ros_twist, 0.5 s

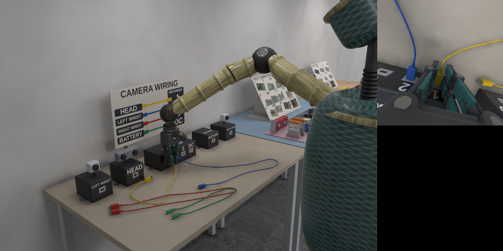R 848 -54 876, 1 0 -100, 4 100 1, 17. Base. Camera -122 969 1485, 61 -73 -30, -77 -63 -3

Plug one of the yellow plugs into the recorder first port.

twist: {linear: {x: -0.004, y: 0.000, z: 0.000}, angular: {x: 0.00, y: 0.00, z: 0.00}}
gripper: {position: 0.009}
cmd_vel: {linear: {x: 0.000, y: 0.000}, angular: {z: 0.000}}
